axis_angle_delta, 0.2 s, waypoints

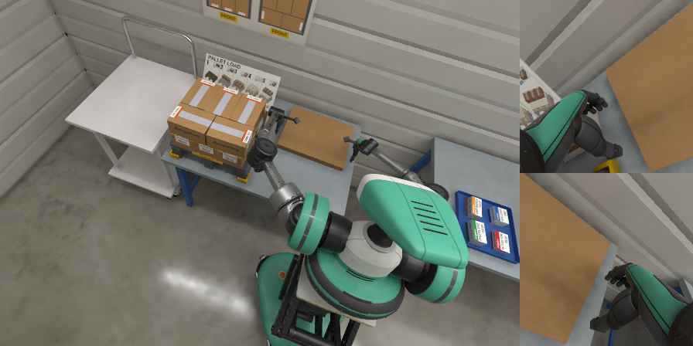R 693 18 35, 0 0 -100, 100 -5 0, 80, tips 15 -1 125, 21 94 126, 4 94 125, -12 95 122, -27 96 107. L 703 444 41, 1 -1 -100, -100 -2 -1, 80, tips 15 1 125, 21 -94 126, 4 -94 125, -13 -95 122, -28 -96 107. Base. Camera -294 326 1160, 51 9 -85, 33 -94 11

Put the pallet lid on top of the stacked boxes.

right position: 0.0 0.0 -1.0; gripper: 7.9; thumb: 0.0 0.0 0.0; index: 0.0 0.0 0.0; middle: 0.0 0.0 0.0; ring: 0.0 0.0 0.0; little: 0.0 0.0 0.0
left position: -0.1 -0.1 -1.0; gripper: 8.0; thumb: 0.0 0.1 0.0; index: 0.0 0.0 0.0; middle: 0.0 0.0 0.0; ring: 0.0 -0.1 0.0; little: 0.0 0.0 0.1
base: 0.0 0.0 0.0
